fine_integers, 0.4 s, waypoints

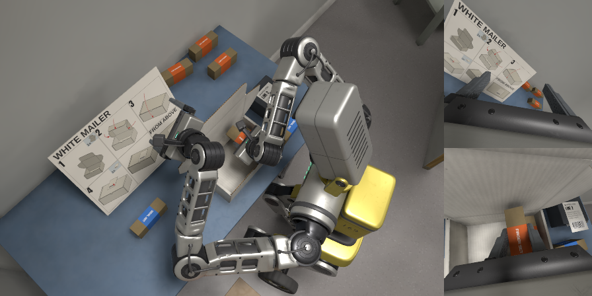R 340 -34 150, 50 -40 -77, -22 -92 33, 38. L 509 119 371, 79 -34 -51, -5 -87 49, 110. Base. Camera 198 462 1217, 16 -38 -91, -89 -45 3
33954,-3400,14971,26367,-1739,7761,3772,50877,11921,37120,23651,2427,11863,11000,0,0,0

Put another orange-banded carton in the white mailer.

34419,-3809,9112,26374,-1733,7753,2788,50879,11932,37125,23648,2428,11864,11000,-23,-1,-1
